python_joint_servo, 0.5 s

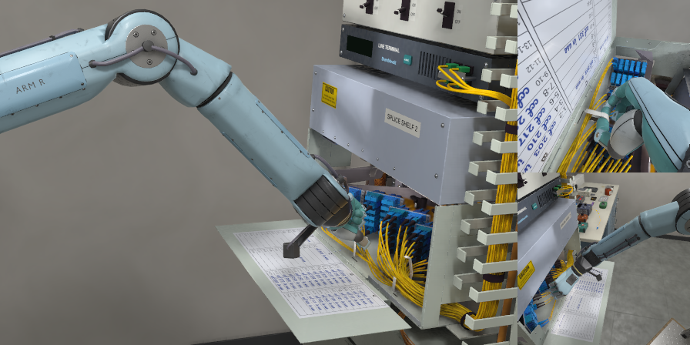R joints -52 65 -13 71 -69 -42 -10, 729 616 976, 59 52 -62, -66 75 0, 0, tips 18 38 107, 19 51 108, 6 43 73, -10 40 65, -21 39 59. Torso joints 753. Camera 999 -625 1485, -35 89 -29, 92 38 5
arm.servo_j([-0.913, 1.141, -0.230, 1.243, -1.210, -0.737, -0.177])
arm.gripper.move(0.000)
arm.move_thumb(0.018, 0.038, 0.107)
arm.move_index(0.019, 0.051, 0.108)
arm.move_middle(0.006, 0.043, 0.073)
arm.move_ring(-0.010, 0.040, 0.065)
arm.move_little(-0.021, 0.039, 0.059)
torso.move(0.753)

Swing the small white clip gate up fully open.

arm.servo_j([-0.915, 1.118, -0.235, 1.247, -1.231, -0.735, -0.150])
arm.move_thumb(0.018, 0.045, 0.103)
arm.move_index(0.021, 0.045, 0.104)
arm.move_middle(0.006, 0.043, 0.067)
arm.move_ring(-0.010, 0.040, 0.059)
arm.move_little(-0.020, 0.040, 0.054)
